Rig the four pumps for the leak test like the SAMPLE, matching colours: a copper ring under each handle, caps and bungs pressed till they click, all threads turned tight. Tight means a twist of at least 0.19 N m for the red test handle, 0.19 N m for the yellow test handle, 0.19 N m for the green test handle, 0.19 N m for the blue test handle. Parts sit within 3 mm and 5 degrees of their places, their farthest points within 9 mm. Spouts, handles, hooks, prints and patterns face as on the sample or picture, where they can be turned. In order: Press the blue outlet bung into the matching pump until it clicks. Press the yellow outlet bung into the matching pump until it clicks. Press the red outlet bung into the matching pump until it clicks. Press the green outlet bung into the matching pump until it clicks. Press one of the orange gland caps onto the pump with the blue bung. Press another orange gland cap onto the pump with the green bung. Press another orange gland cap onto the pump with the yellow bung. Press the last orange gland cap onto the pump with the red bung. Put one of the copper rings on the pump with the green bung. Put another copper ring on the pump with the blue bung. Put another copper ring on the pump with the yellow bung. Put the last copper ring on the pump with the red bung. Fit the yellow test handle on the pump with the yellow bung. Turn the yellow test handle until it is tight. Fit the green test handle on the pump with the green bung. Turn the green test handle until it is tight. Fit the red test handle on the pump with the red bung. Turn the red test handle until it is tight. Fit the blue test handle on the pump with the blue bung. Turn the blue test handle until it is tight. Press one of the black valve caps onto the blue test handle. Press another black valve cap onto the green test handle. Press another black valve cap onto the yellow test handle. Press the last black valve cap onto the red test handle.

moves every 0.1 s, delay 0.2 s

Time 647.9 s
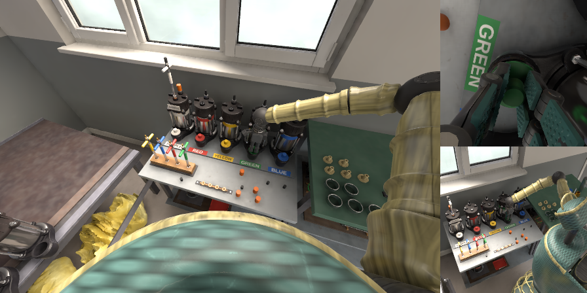C550 R547677398500600500529500596020e629554338

R500508500
R500501500e503502498
R500499500
hold
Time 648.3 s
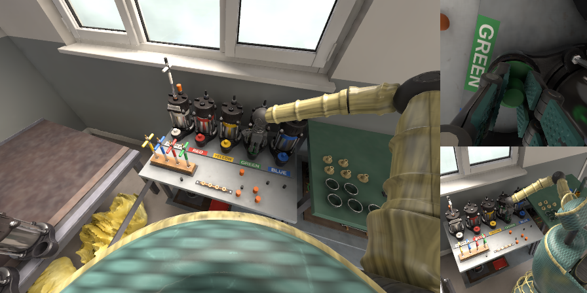C550 R547677398500600500529500596020e629554339

hold
R499499500500500500516
hold
hold
